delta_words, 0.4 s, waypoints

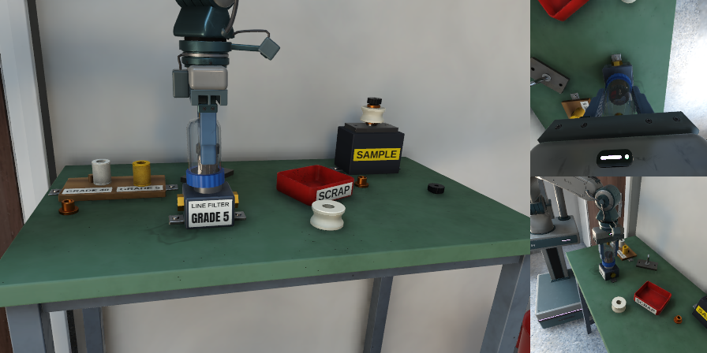R -78 156 578, 1 100 0, 21 0 -98, 48. Camera 266, 1 32 95, 100 -5 0

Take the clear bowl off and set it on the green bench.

R left 2 up 46 cw 26 tipleft 1 close 10
